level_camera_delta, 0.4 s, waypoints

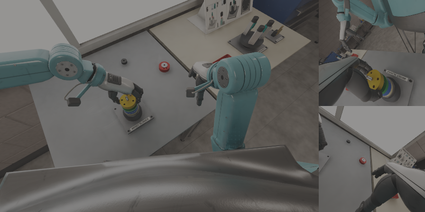R 125 397 268, 0 100 -1, -9 1 100, 96, tips 15 -12 123, 21 106 124, 4 106 125. L -116 442 241, 0 100 0, -99 0 -14, 50, tips 14 -15 124, 21 -81 125, 3 -79 125. Base. Camera 1357, 0 90 44, 100 0 0

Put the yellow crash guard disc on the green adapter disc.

R500500500 L500506499500500500485t504476495i499516498m501507499 B500500500
